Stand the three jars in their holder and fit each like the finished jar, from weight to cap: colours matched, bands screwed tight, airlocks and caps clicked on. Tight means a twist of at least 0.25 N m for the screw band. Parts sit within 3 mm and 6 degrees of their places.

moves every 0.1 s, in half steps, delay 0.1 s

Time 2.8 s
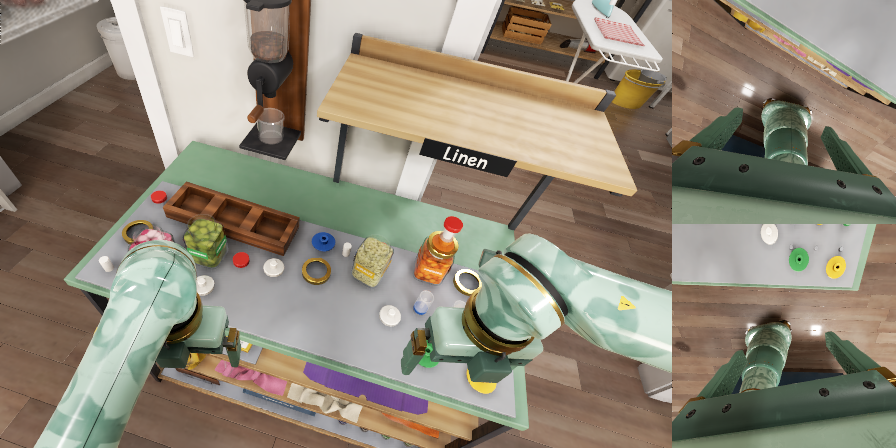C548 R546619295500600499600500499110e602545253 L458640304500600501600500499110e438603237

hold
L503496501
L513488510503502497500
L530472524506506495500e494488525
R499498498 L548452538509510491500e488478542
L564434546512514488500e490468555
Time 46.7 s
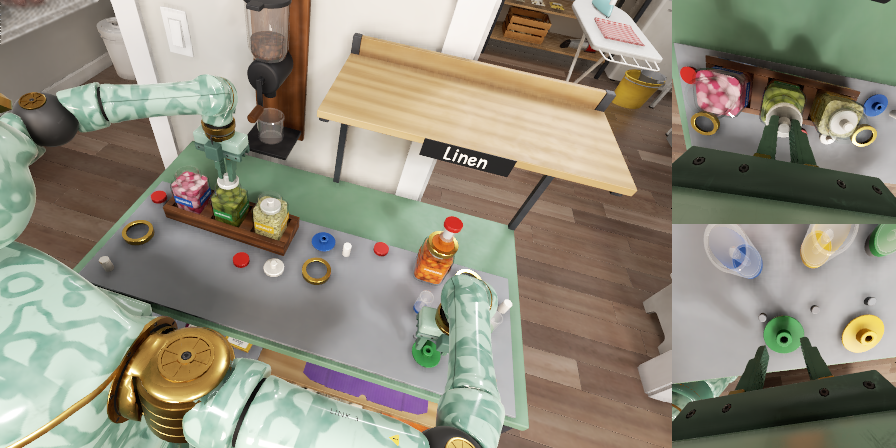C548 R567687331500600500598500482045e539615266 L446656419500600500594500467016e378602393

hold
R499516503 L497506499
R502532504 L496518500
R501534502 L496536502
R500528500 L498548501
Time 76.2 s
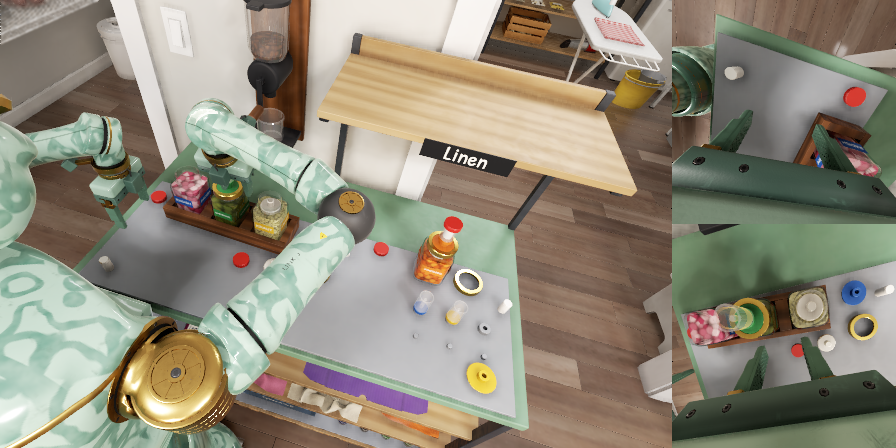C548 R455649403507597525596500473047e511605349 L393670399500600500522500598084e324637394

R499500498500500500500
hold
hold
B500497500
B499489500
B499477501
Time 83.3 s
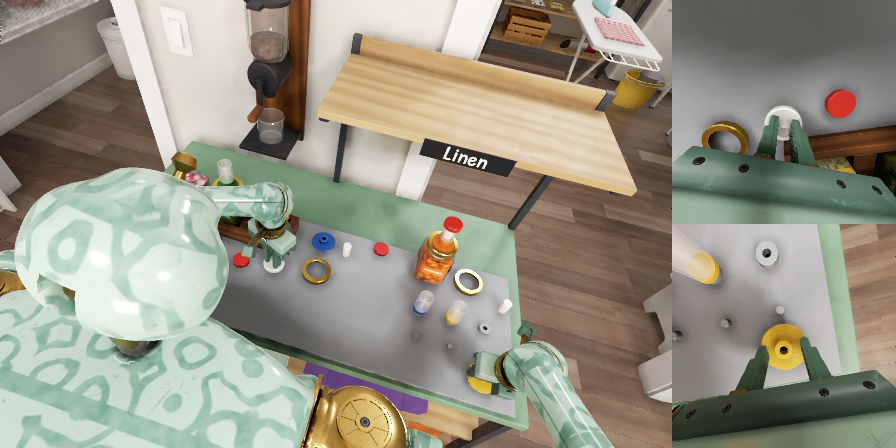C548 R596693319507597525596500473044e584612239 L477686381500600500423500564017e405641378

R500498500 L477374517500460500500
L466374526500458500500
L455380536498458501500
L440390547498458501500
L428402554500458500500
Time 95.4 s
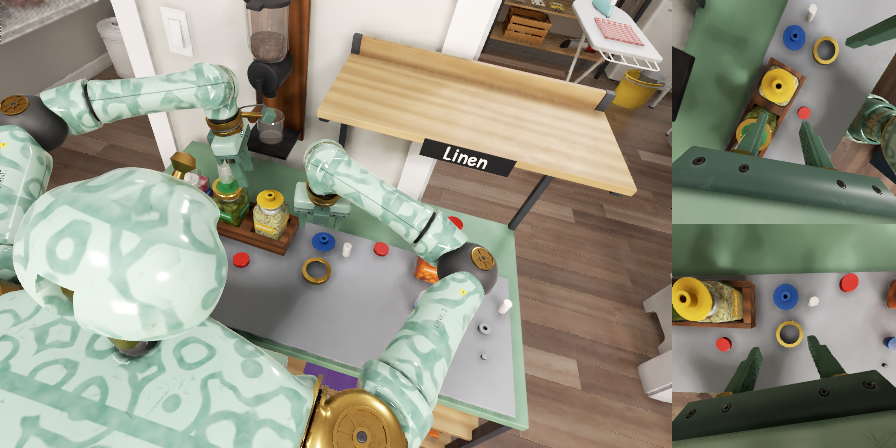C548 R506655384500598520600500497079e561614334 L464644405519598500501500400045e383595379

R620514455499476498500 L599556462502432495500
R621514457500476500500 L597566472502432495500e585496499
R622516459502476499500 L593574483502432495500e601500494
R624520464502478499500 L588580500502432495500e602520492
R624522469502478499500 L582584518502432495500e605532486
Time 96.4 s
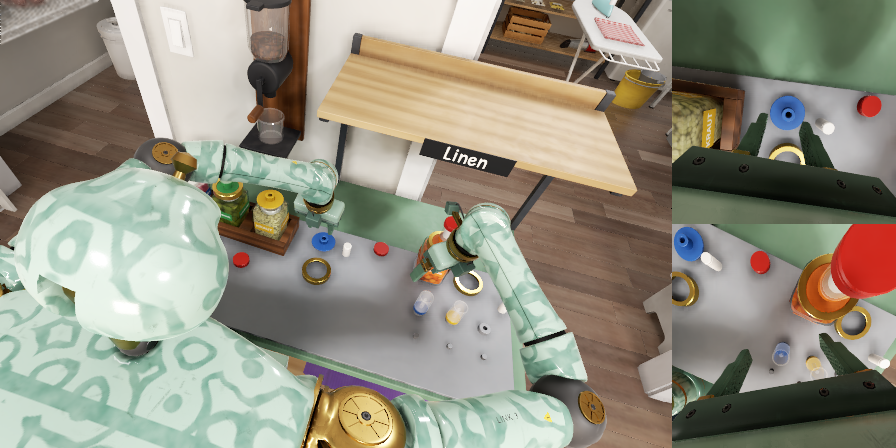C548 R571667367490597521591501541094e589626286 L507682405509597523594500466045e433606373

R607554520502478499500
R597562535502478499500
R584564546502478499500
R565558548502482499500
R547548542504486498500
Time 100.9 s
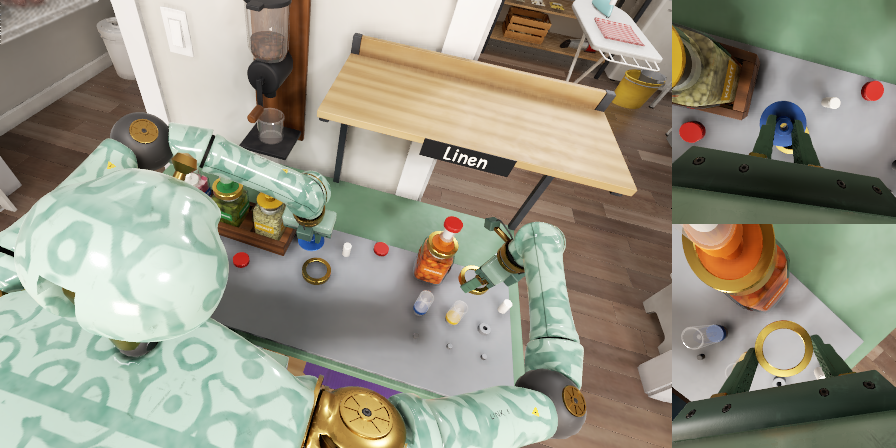C548 R597676369485597520578499563073e588631288 L497674391508596526596500472023e426592374

R418454469499500503500 L395440490496500502500
R412458485 L389450506
R409464501 L384460519
R413468515 L383466528499502503500
R427472522 L386472538
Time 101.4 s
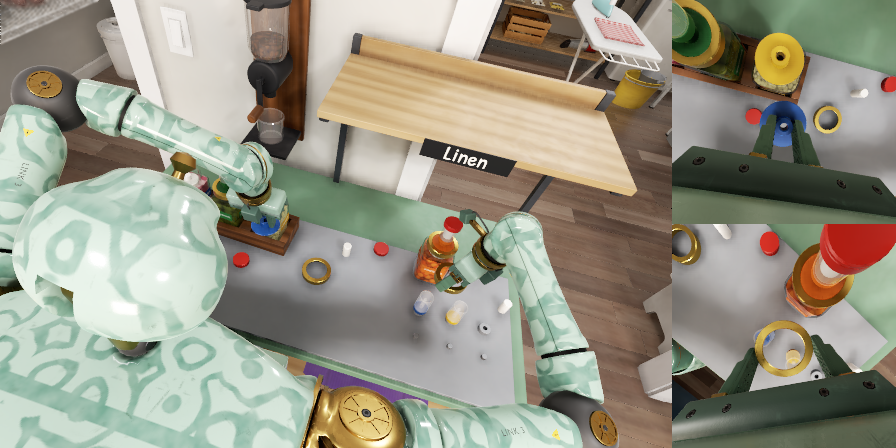C548 R575664363484597520578499563073e590626281 L469659390508597525596499472023e397579374

R447478519 L386478549
R474488510 L390482558
L396484566
L402488575e425524479
L407494581501502502500e442528484
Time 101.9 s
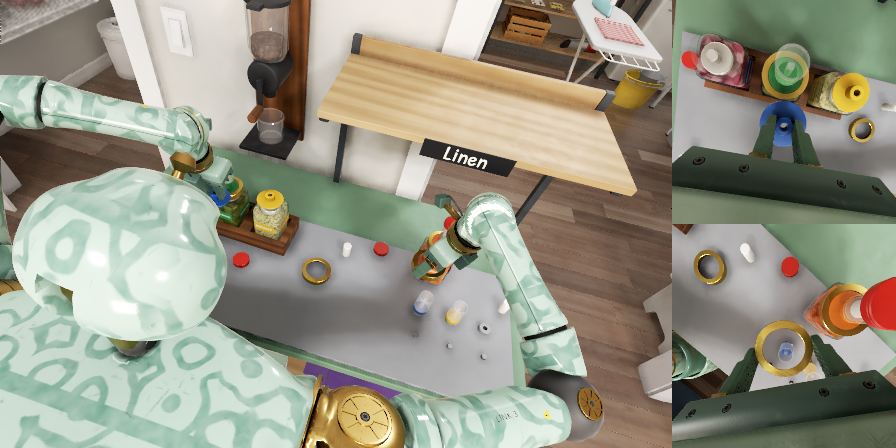C548 R563659367484597520578500563073e589626288 L440653404508597524596500471023e368583370

L416500586e462530493
L429506582e478530501
L448510569e492526506
L463510549e498516505
L481506526
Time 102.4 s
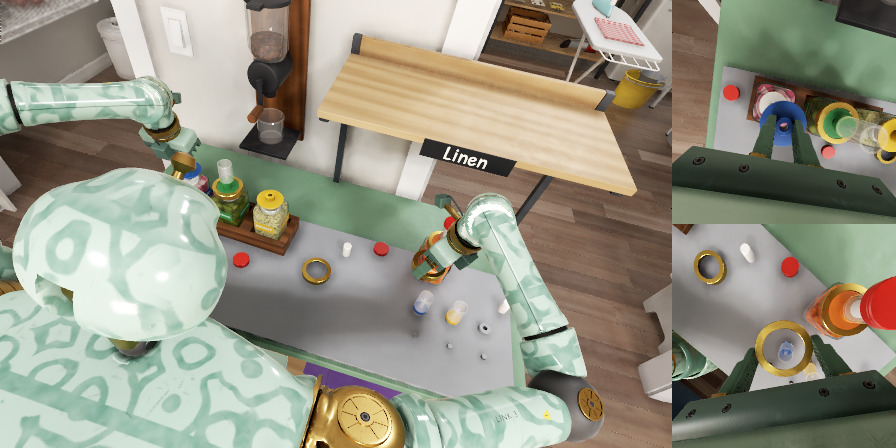C548 R563659367484597520578500563073e589626288 L421654425508597524595500470023e359590369

hold
hold
hold
L501514502485500505500
L501528502471504509500
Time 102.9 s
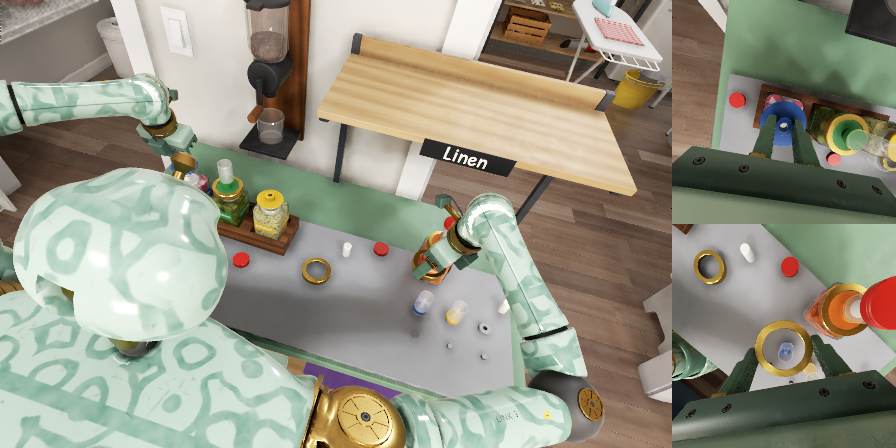C548 R564659367484597520577500563073e589626288 L419655429508597524595500470023e359591369

L503526503476524504500
L503518501488544497500
L499510498494560492500
L500506500498568490500
L501506502506572489500
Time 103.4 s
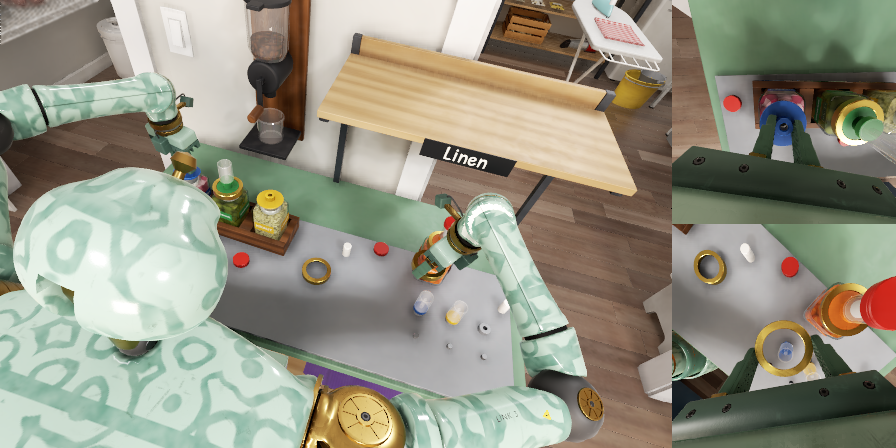C548 R563659367484597520577500563073e589626288 L419660429510599505582495443023e364597374

R500500500 L502508499512572488500
L501506497520566487500
L501506497523556488500e464520483
L499506498515534493500
hold
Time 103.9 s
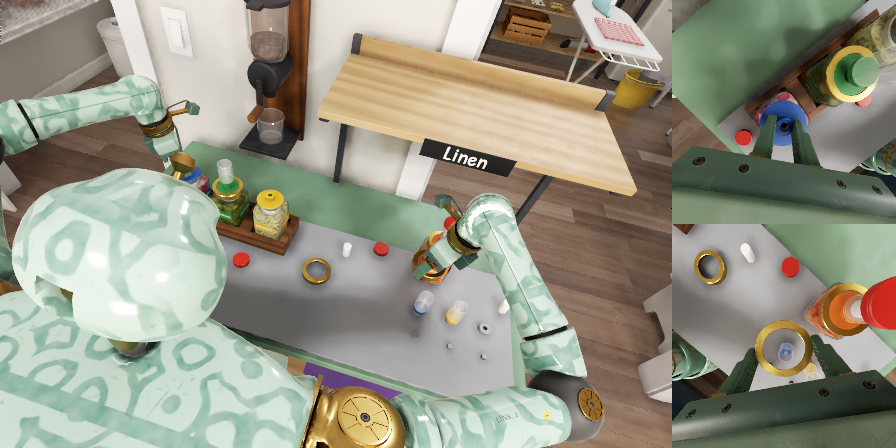C548 R563659367484597520577500563073e589626288 L419661429524597507533498406022e357604372

hold
hold
L500500500500500500500
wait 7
L499498498500500500512
hold
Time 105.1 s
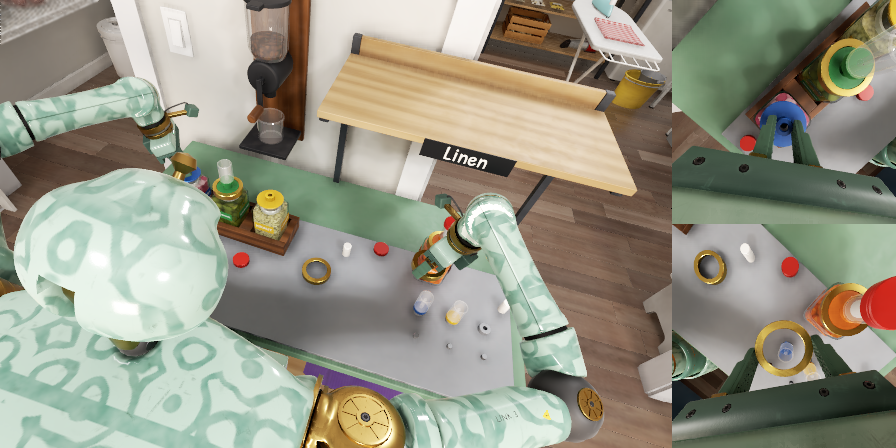C548 R563659367484597520577500563073e589626288 L420661429525597507528500404022e356604371

hold
L500500500
L500496500
L499482498
L505462496500496500500
L526432484499480503500
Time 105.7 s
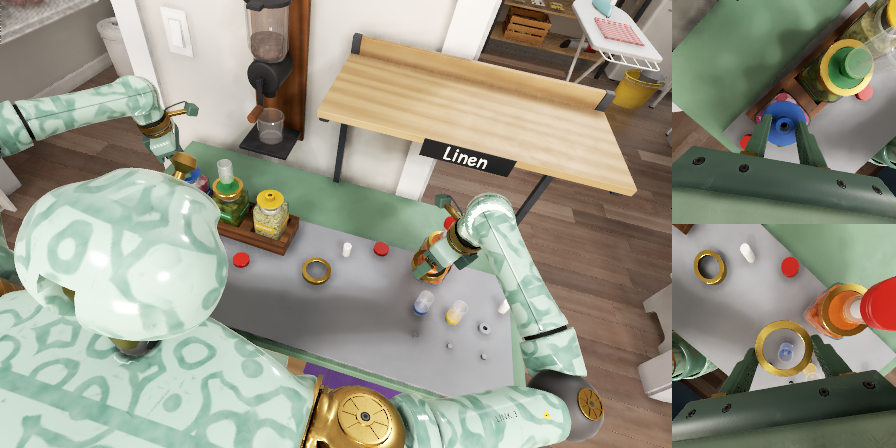C548 R563660367484597520577500563073e589626288 L419660429525597507528500404034e356604371

L551414473498464505500
L580422458496458506500
L597444448494458507500e562430507
L608462443494456505500
L612476441495456504530
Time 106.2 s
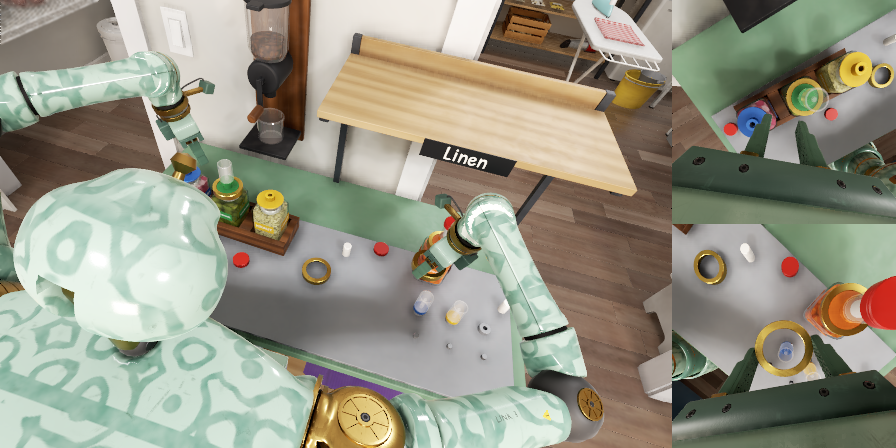C548 R563659367484597520578500563073e589626288 L435642420517598512555500417034e366589372

L615490440495456504500
L615502438493456503540
L613512439493456503529
L611522439492456501500e616474490
L609536440492458501500
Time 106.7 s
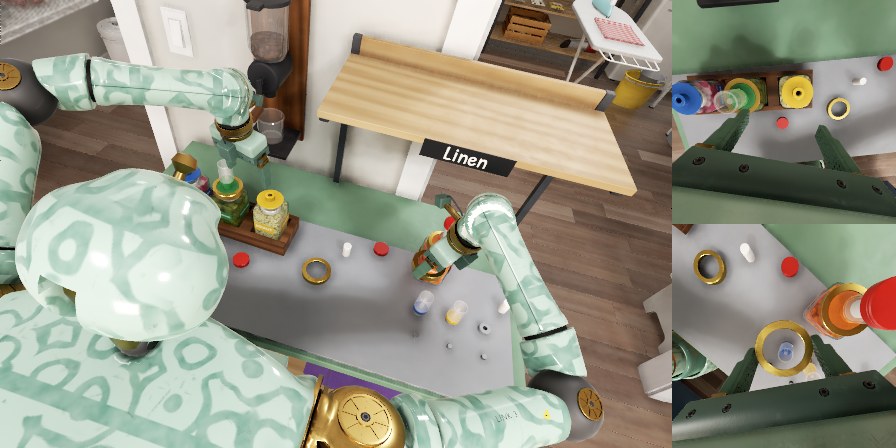C548 R563659367484597520577500563073e589626288 L465641404507599512585501447093e393576373

L606548444494458501500e610514492
L601564446493456499500e606536496
L592576450493456499500e591554499
L579592456493456499500e586570501
L565604464493456499500e568586505
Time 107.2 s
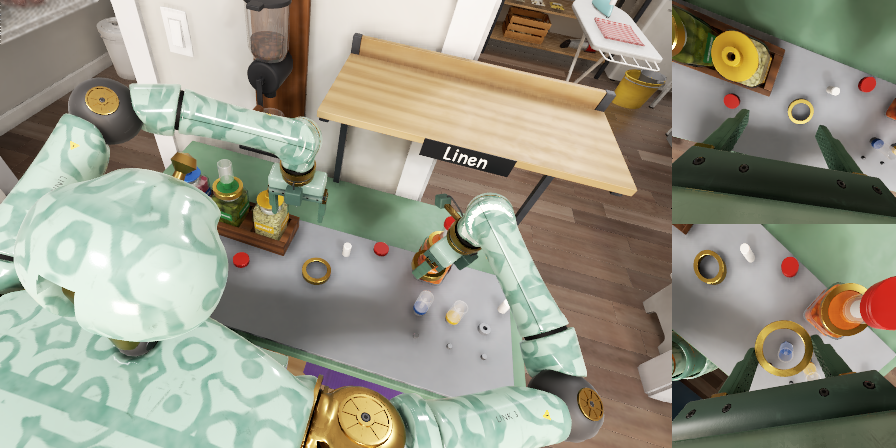C548 R563660367484597520578500563073e589626288 L493656389500600507599501485093e423582370

L548612474492458497500e551598510
L532612483492460497500e536590506
L517596490495468498500e527572501
L507574497497476497500e511558504
L500540500498486496500
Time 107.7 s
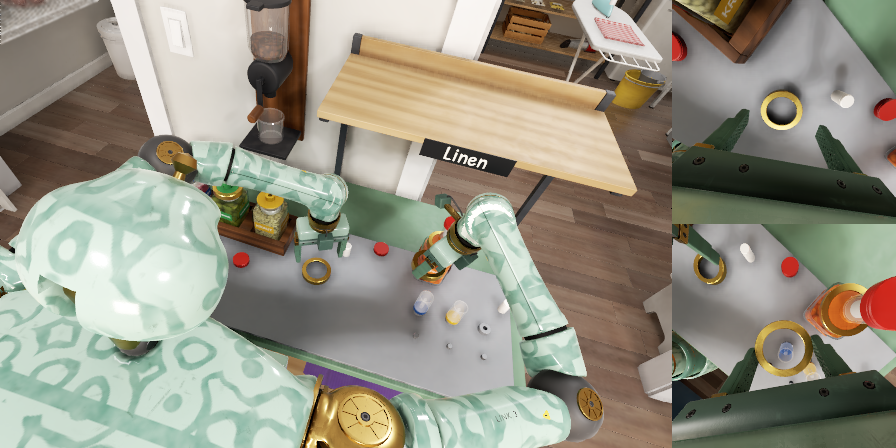C548 R563660367484597520577500563073e589626288 L505684381499600501597501522093e438604371

hold
hold
hold
L497518497
L491536495501500502500
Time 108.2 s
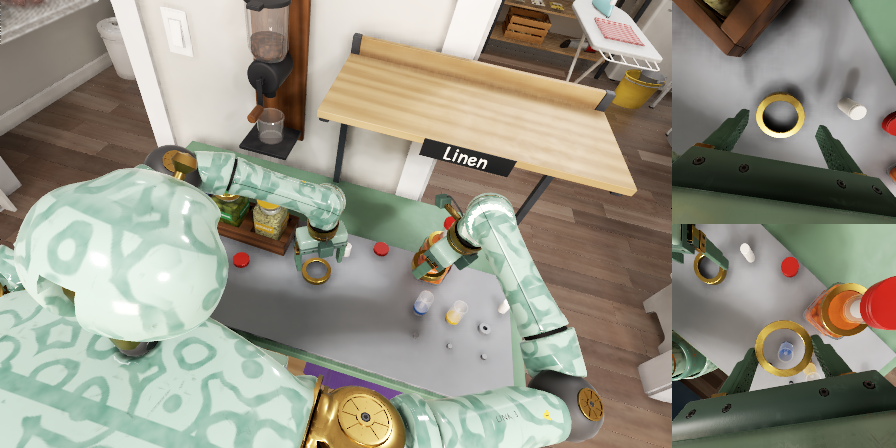C548 R564659367484597520577500563073e589626288 L505689381500600500596500528093e437608371

L494540496
L498530496
L499516498
hold
hold
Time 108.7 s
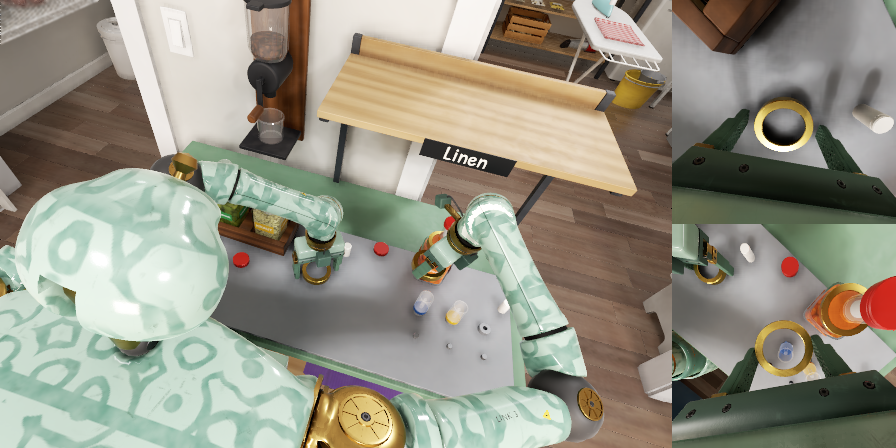C548 R564660367484597520577500563073e589626288 L504697380499600500596501528093e438613371

hold
L498498501502500499460
L498498501502500499460
L500498500500500500460
L499500498500500500490
L499492498500500500490
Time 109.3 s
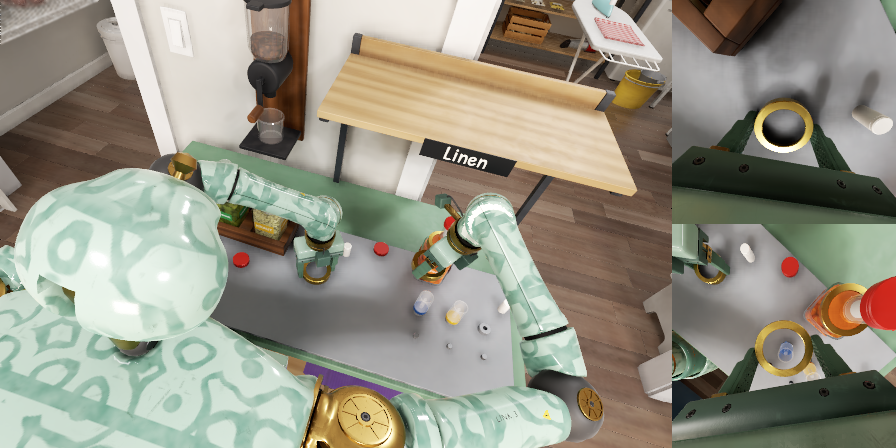C548 R563659367484597520577500563073e589626288 L504697381500600500596500528073e438613371

L499476498500500500490
L490454502
L472432506
L456420509499500498500
L444420512
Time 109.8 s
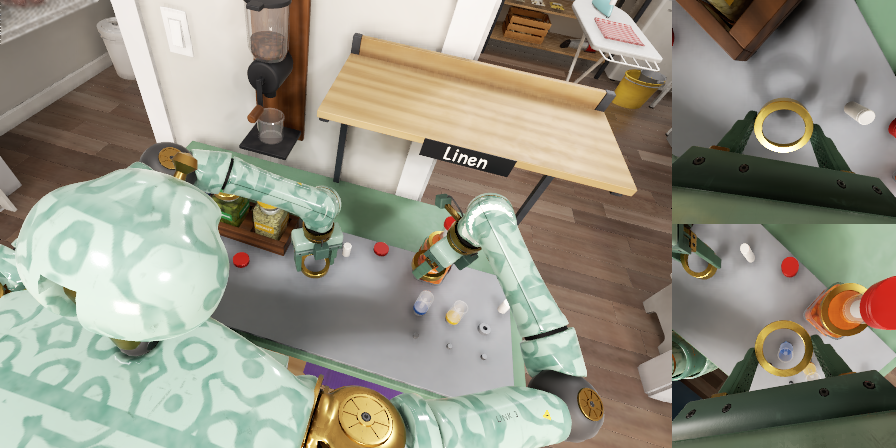C548 R564660367484597520577500563073e589626288 L502688381500600501596500528073e434606373

L439422514
L439424514
L437426515
L437428515
L443434515
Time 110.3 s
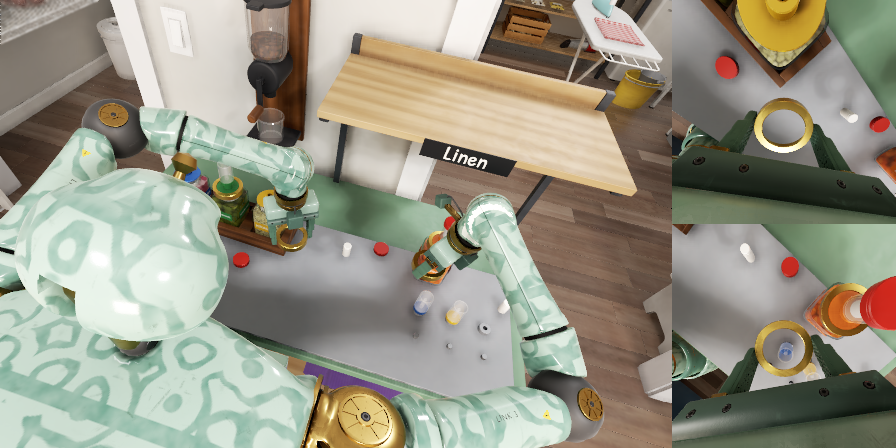C548 R564660367484597520577500563073e589626288 L486667386501600501596499528073e416591377

L450442511e456464494
L466460507e471474493
L484482503e487486495
hold
hold
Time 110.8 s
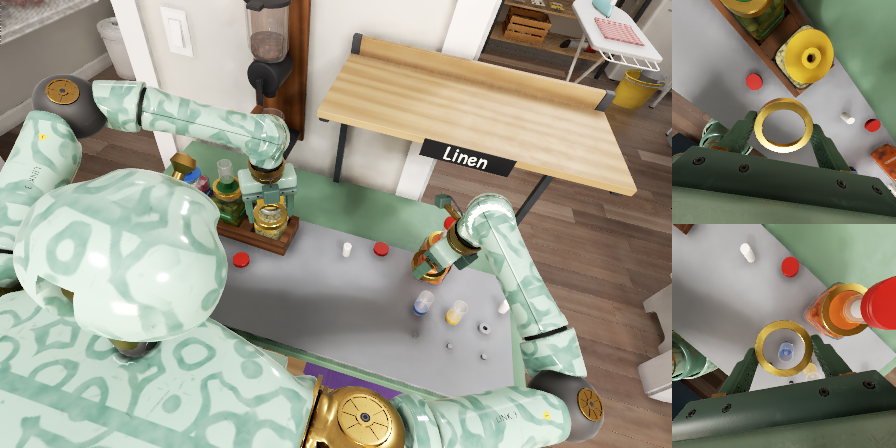C548 R563660367484597520577500563073e589626288 L475655389501600501596499528073e405583376

hold
B500503500
B500511500
B500523500
B500535500
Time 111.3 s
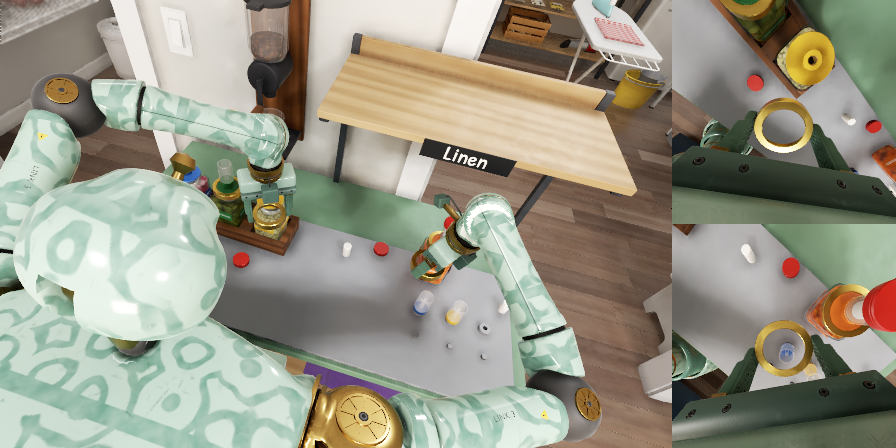C548 R562660367483597520577500563073e587626288 L474655389500600501596500528073e403582376

L494498501 B500546501
B501554501
B501559500
B500562500
B500563501
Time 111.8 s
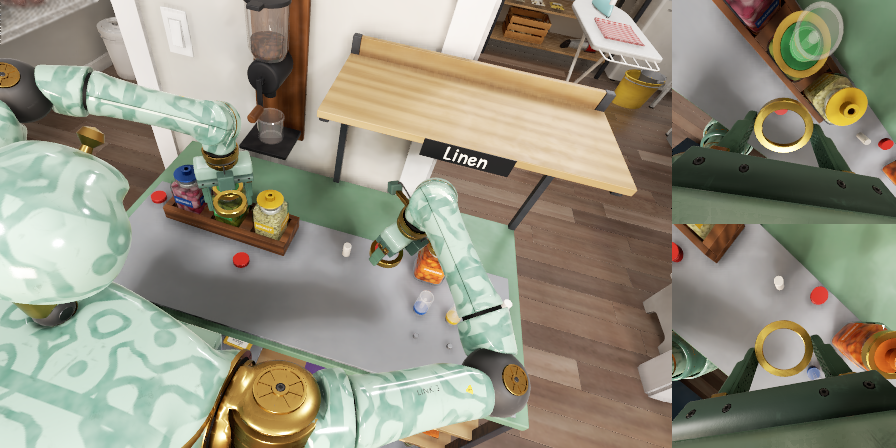C548 R537660375484597520577500563073e563626296 L449655397500600501596500529073e379582383

B501561501
B501557500
B500550500
B500540500
B500528501
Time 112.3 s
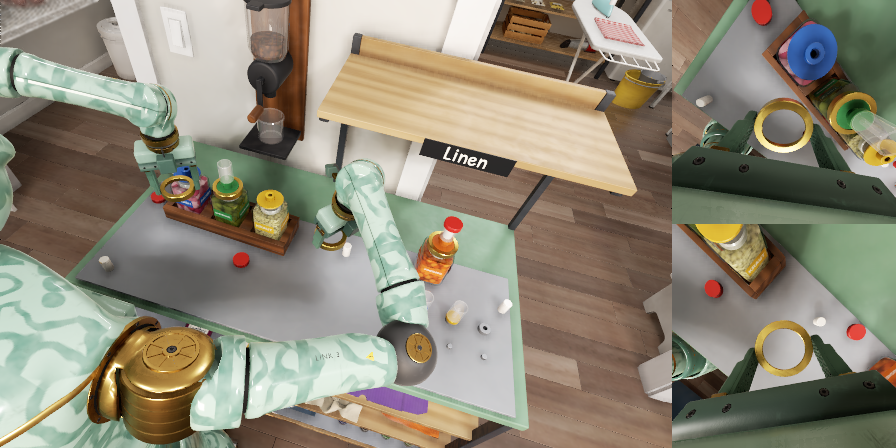C548 R506660384484597519577500563073e532626305 L418655406500600500596499529073e348582392

B500516501
hold
hold
hold
hold
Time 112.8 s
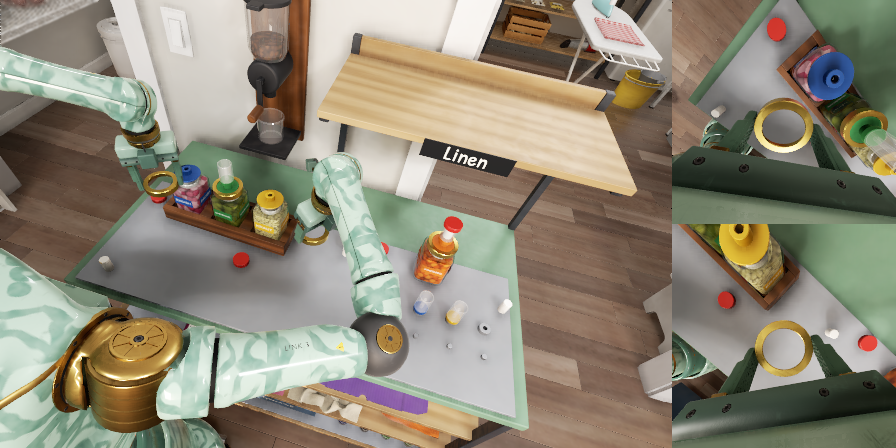C548 R499660386484597520577500564073e525626307 L411655407500600501596500529073e341582394

hold
hold
hold
R483490516500514500500 L485500515
R467480534500526500500 L471500533
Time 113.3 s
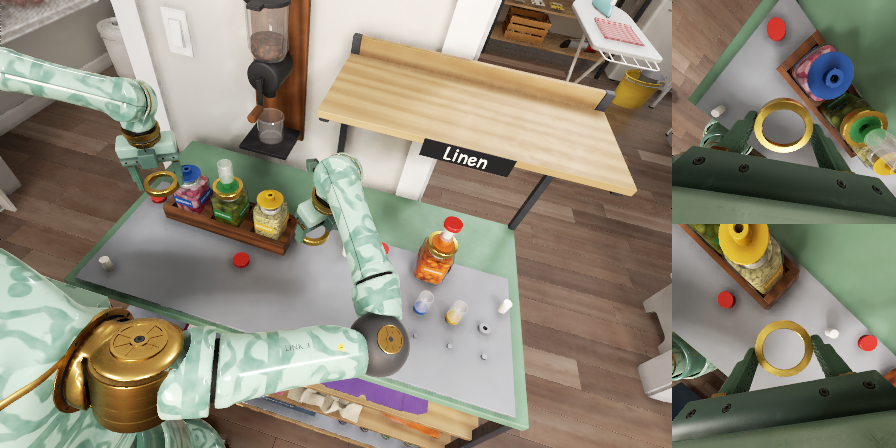C548 R499660386484597520577500564073e525626307 L411655407500600501596500529073e341582394

R455474536500532500500 L459500545
R449474527502532499500 L456500548
R445476520503532501500 L461500544
R443478519501534502500 L467500539501500502500
R443484525501534502500 L479500522
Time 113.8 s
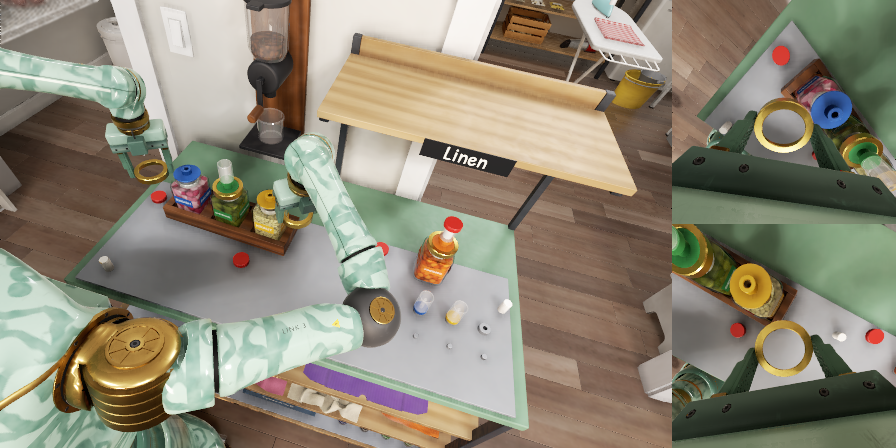C548 R487654394490597524592500539073e522624318 L401655419501600500596499529073e333585396

R447492533500534500500
R454500540500532500500
R461506546501532502500
R466510550503532501500
R472512545502530499500
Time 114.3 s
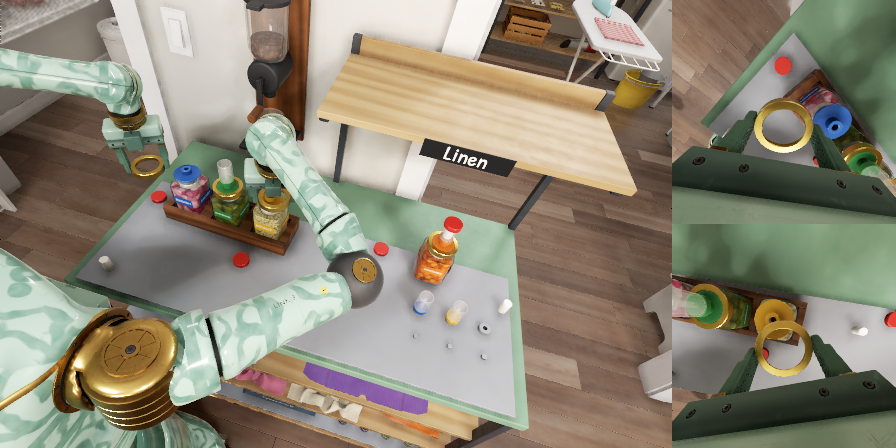C548 R474653403498597525600500509073e515620332 L399655422500600500596500529073e332586396

R484506527502518499500
hold
hold
hold
R500500500 L500500500
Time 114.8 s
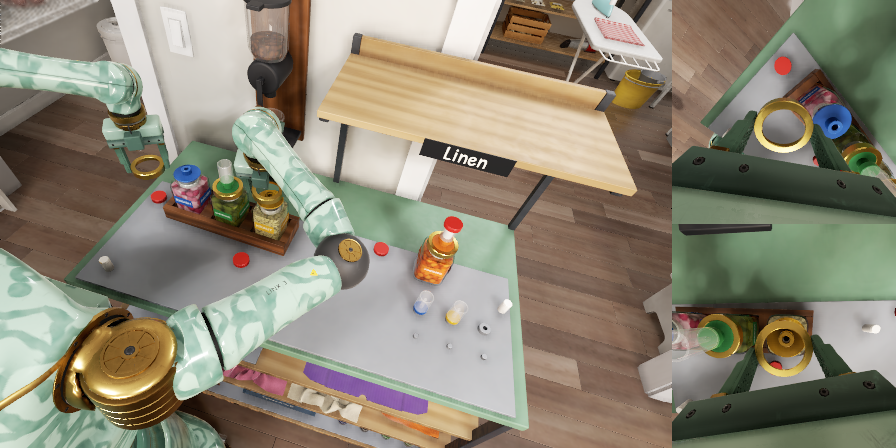C548 R470654410502596526600500495073e511620338 L399655422500600500596500529073e332586396

hold
R501500502
R506502508498502501500
R507508510
R502516505500500500500
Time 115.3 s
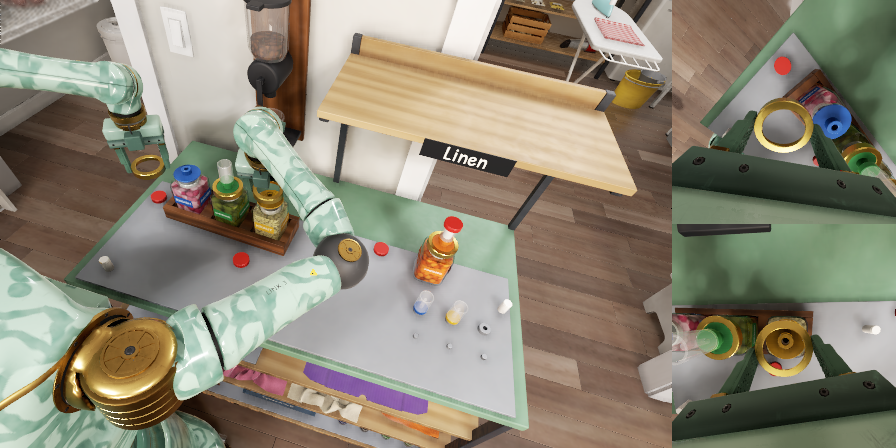C548 R471655411501597526600500494073e510620339 L399655422500600500596500529073e332586396

R500522500
R499530498
R499530498
R499522498
R499512498
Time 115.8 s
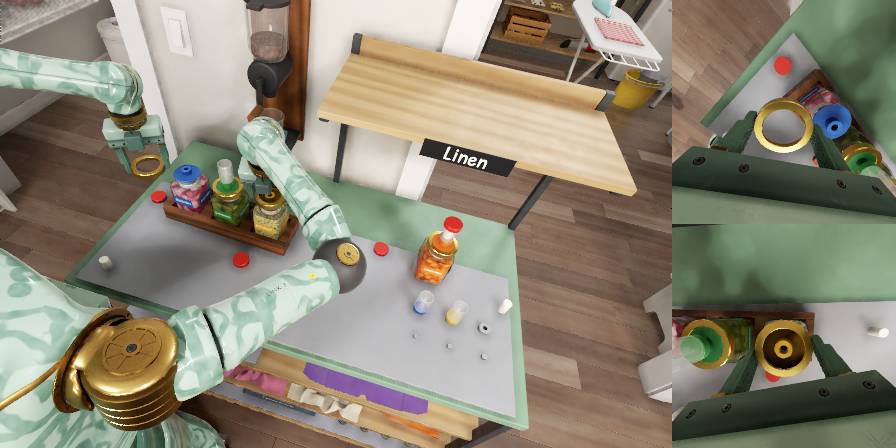C548 R471661412501597525600500494073e510624339 L399655422500600500596500529073e332586396

hold
R500502500
hold
hold
R500502500501522502500
R500502500501544502500
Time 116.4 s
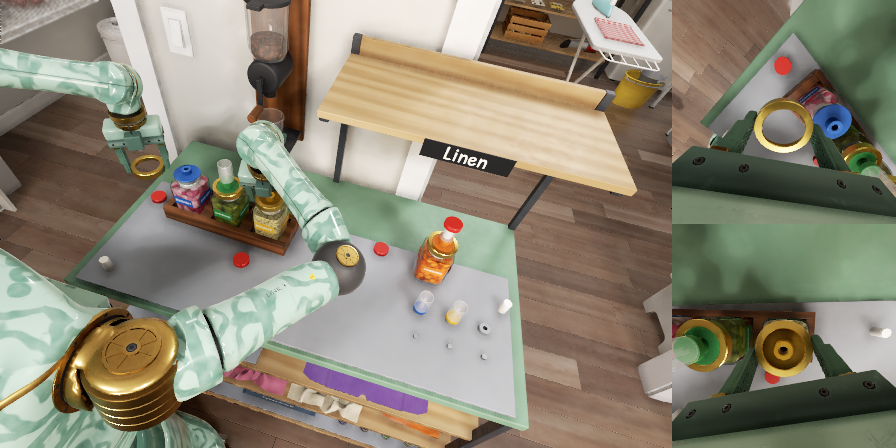C548 R471663412502597525600500492073e510625339 L399655422500600500596500529073e332586396

R500502500501552502500
R500502500501554502500
R500502500501554502500
R500502500501554502500
R500502500501552502500
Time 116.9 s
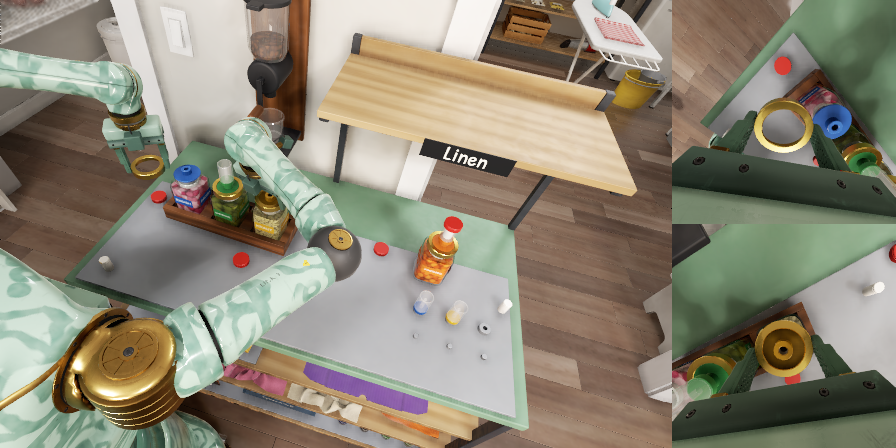C548 R471663412514597521584499446073e508620342 L399655422500600500596500529073e332586396

R500502500501552502500e487488515
R502502499502554504500
R500502500501554502500
R500502500503554501500
R500502500503552501500
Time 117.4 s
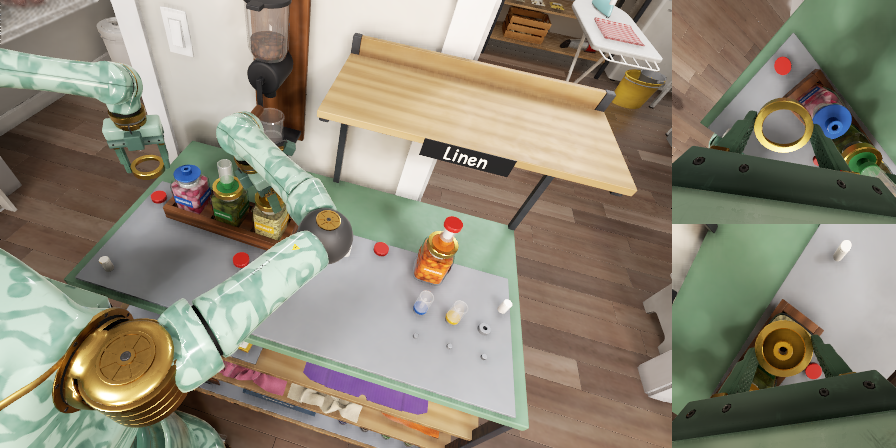C548 R471663412523597511548499413073e504614347 L399655422500600500596500529073e332586396

R500502500502552504500
R500502500503548501512
R500502500503528501500
R500502500503500501500
R501498497503460501500
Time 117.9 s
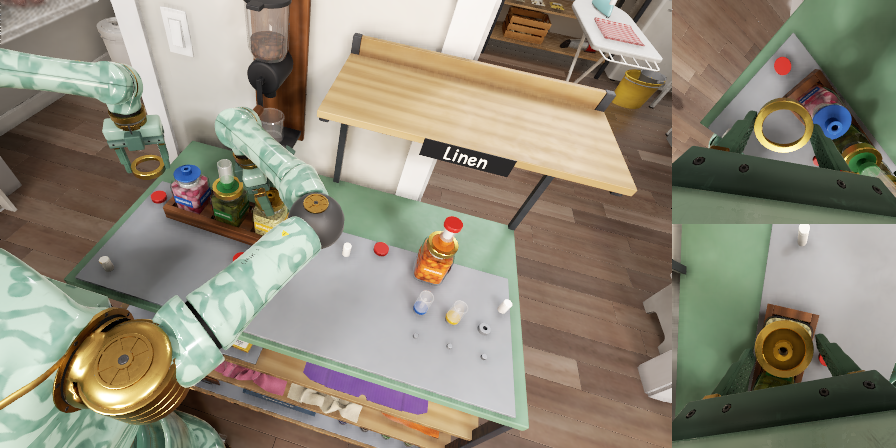C548 R471664412525597503514499401085e500609350 L399655422500600500596500529073e332586396

R499498498501428502500
R500498500500416500500e528542474
R500500500502414499500
R499500498502414499500
R499500498499414498500
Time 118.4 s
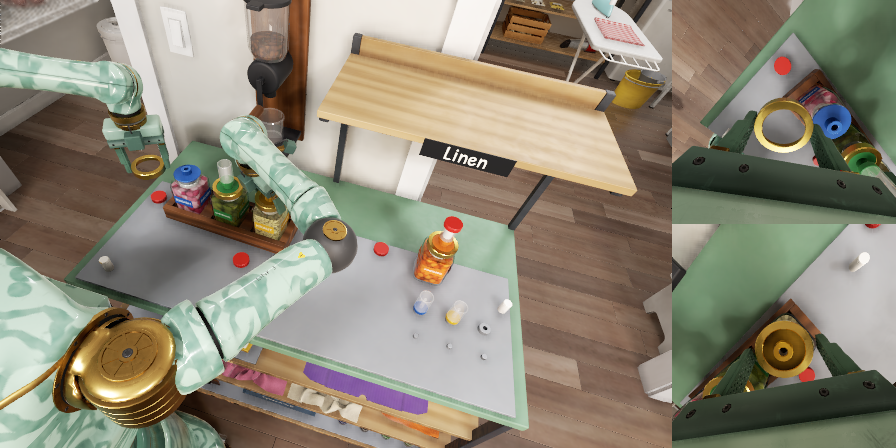C548 R471663412516597519574501432085e506617344 L399655422500600500596500529073e332586396

R500500500499414498500
R500500500500414500500
R499500498500414500500
R501500497502420499500
R499500498502450499500
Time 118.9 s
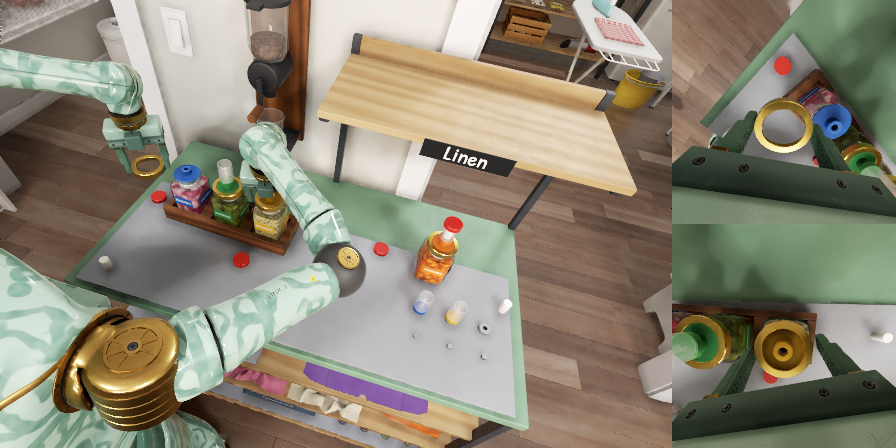C548 R471663412498597525600501506085e510626338 L399655422500600500596500529073e332586396

hold
hold
hold
R500498500
R499498503500500500492
R498498501500502500500
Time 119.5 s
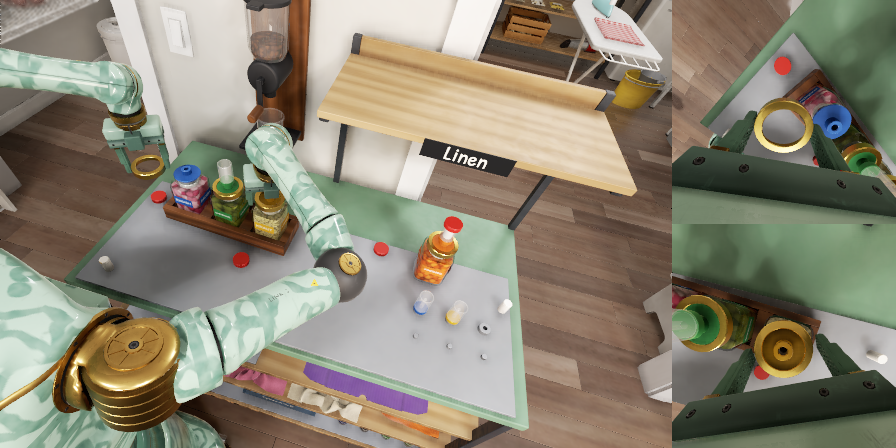C548 R471663412494597526598500520085e511627337 L399655422500600500596500529073e332586396

R499498498500506500492
R499498498500516500500
R500498500500528500490e496498506
R500498500500542500490
R500498500500552500490
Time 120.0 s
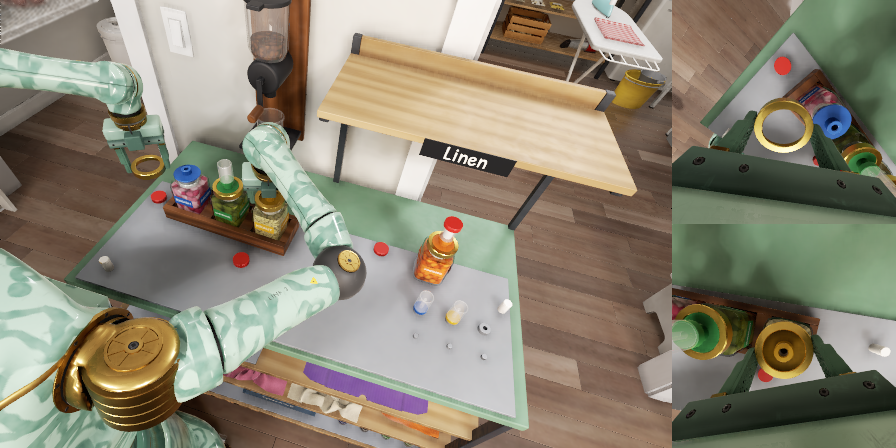C548 R471663412497597526600500509073e510627338 L399655422500600500596500529073e332586396

R500498500500556500500
R499498498500558500500
R499498498500558500500
R499498498500558500500
R499498498500556500500
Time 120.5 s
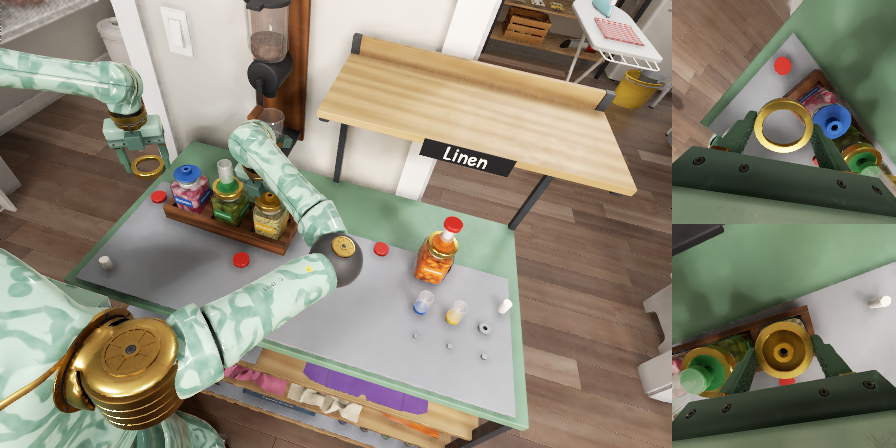C548 R471663412511597523591500458073e508622341 L399655422500600500596500529073e332586396

R499498498500556500500
R499498498502558499500
R499498498502558499500
R499498498500556500500
R499498498502556499500
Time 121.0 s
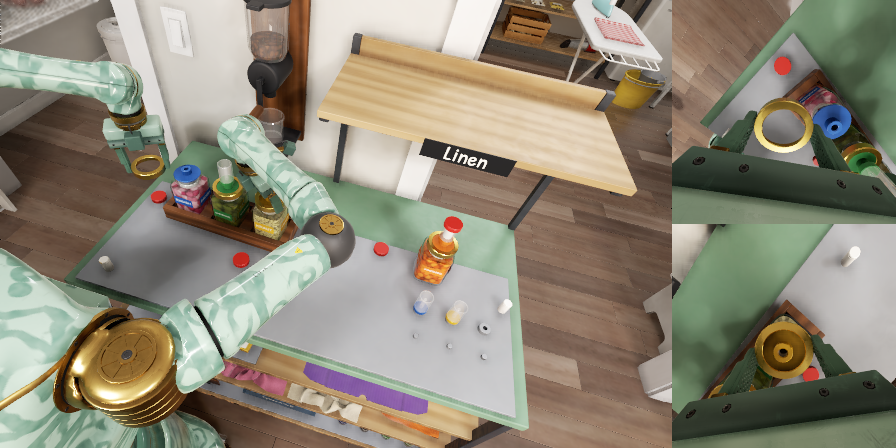C548 R472664412522597514556500417073e504615346 L399655422500600500596500529073e332586396

R499498498502558499500
R499498498502554499512e481484515
hold
R498498501502498499500
R500498500500460500500
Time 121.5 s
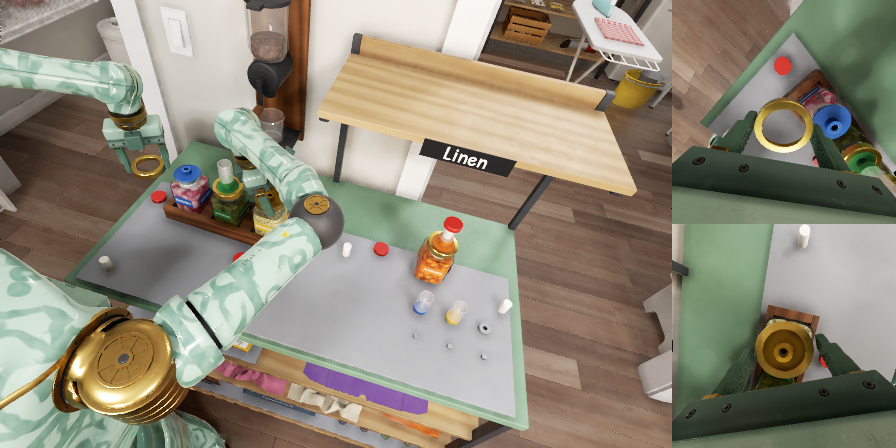C548 R472664412527596503514500401085e499610350 L399655422500600500596500529073e332586396

R500498500500430500500
R499500498500416500500
R500500500500414500500
R500500500500414500500e525542473
R500498500500414500500
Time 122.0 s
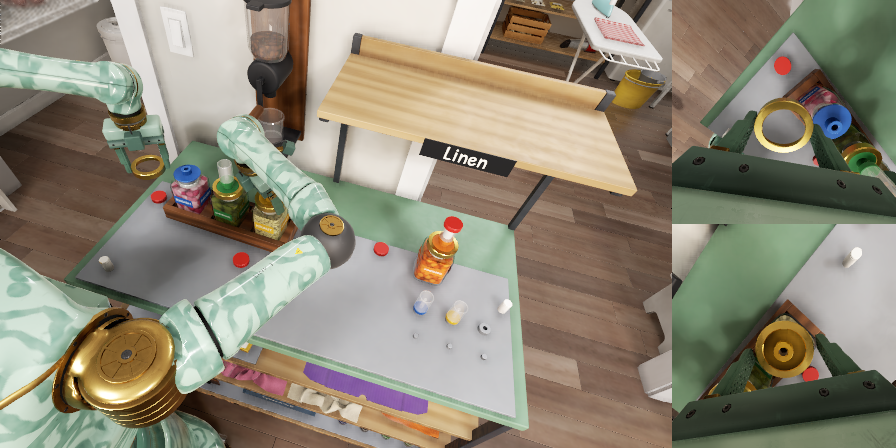C548 R471664412519596518567500426085e505617345 L399655422500600500596500529073e332586396

R500498500498414501500
R499498498499414498500
R497500499499414498500
R499500498500420500500
R499500498500450500500
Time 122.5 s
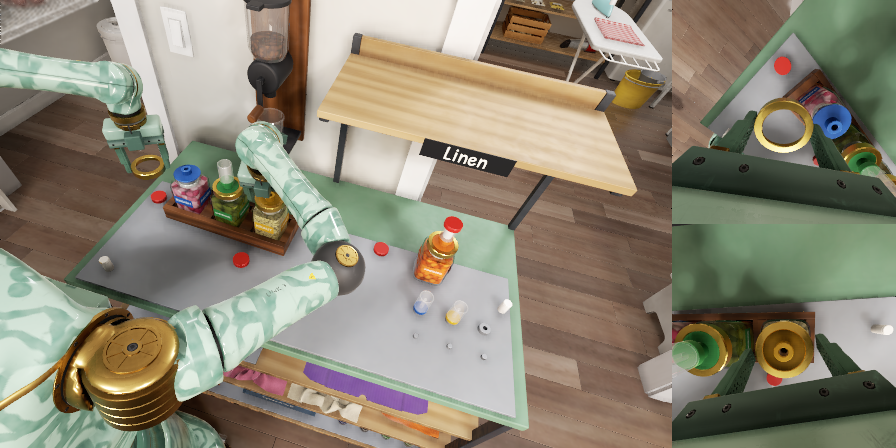C548 R471663412501597526600500498085e510626338 L399655422500600500596500529073e332586396

R499500498500482500500
hold
hold
R500498500500502500492
R500498500500506500485
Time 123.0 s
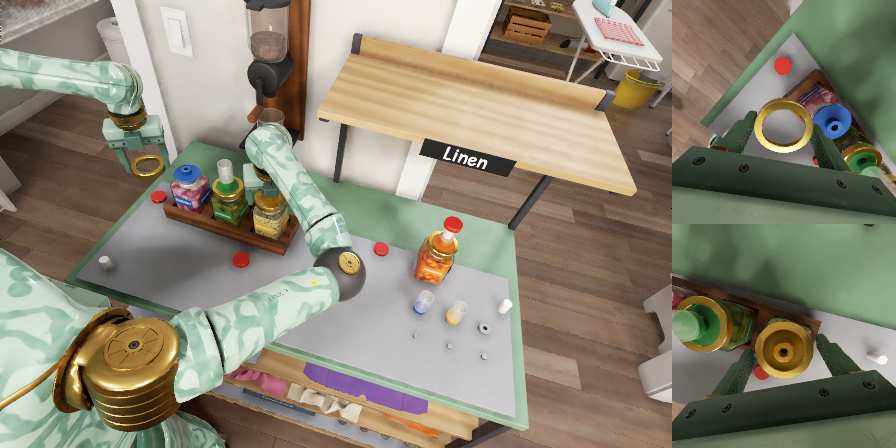C548 R471663412494597525598500521085e511628337 L399655422500600500596500529073e332586396

R500498500500518500500
R500500500500530500490
R500500500500542500490
R500500500500552500490e493492510
R500498500500556500500
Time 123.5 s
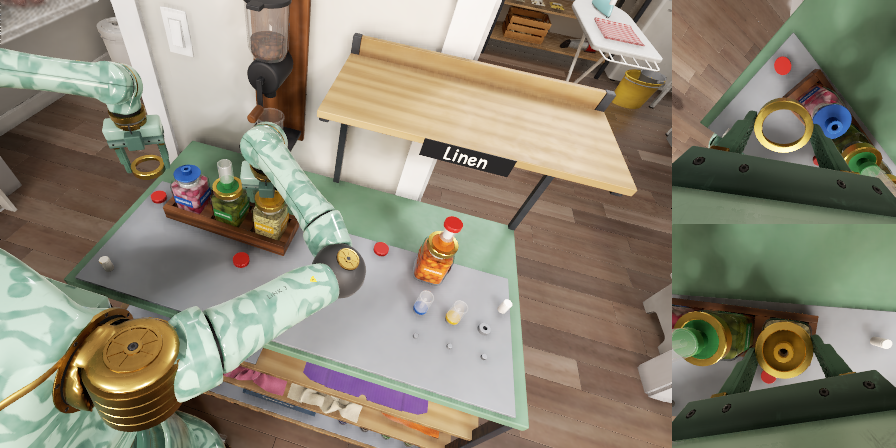C548 R471663412500597526600500499073e510626338 L399655422500600500596500529073e332586396

R500498500500556500500
R500498500500558500500
R499498498502558499500
R499498498503558501500
R500498500501556502500
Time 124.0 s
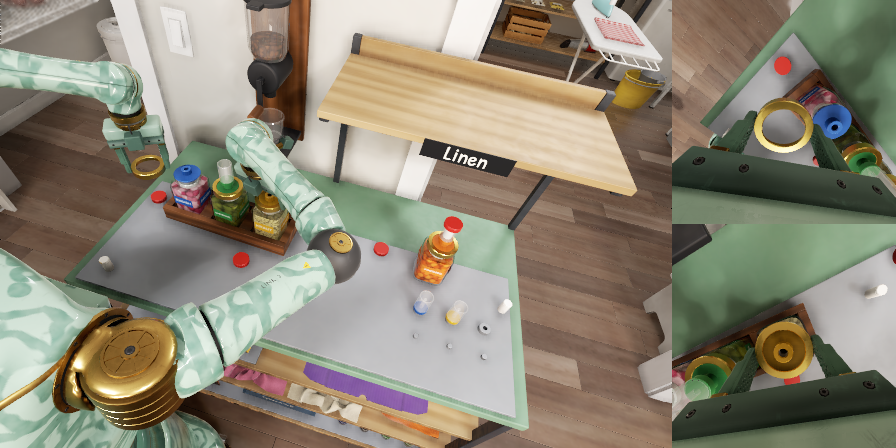C548 R471664412514597522585500448073e508621342 L399655422500600500596500529073e332586396

R500498500500556500500
R499498498503558501500
R499498498503558501500
R499498498503558501500
R499498498503556501500
